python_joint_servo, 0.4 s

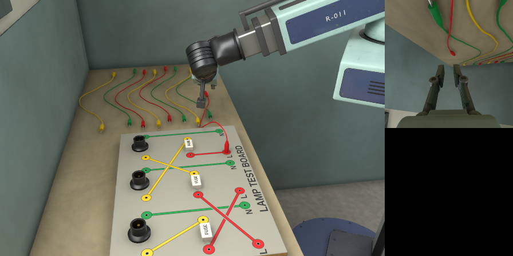R joints -24 69 18 27 -49 -81 -70, 531 33 49, 23 -71 -66, 95 31 0, 21. Torso joints 706. Base. Camera 119 967 528, 38 -76 -53, -90 -44 -2
arm.servo_j([-0.427, 1.199, 0.018, 0.027, -0.853, -1.405, -1.214])
arm.gripper.move(0.021)
torso.move(0.706)
base.move(0.000, 0.000, 0.000)

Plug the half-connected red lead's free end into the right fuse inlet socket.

arm.servo_j([-0.391, 1.081, 0.005, 0.014, -1.076, -1.159, -1.248])
